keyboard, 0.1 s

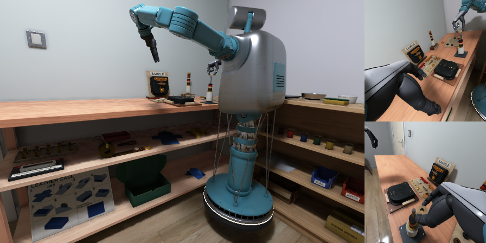R 234 -57 1378, -11 86 -49, -94 6 33, 16, tips 16 25 124, 16 66 125, 7 45 63. L -145 -105 976, 34 94 5, 13 0 -99, 81, tips 15 1 124, 21 -95 126, 5 -95 125. Base. Camera 996, 1 24 97, 100 -5 0

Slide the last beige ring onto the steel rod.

R> a1 s3 x15 L> x1
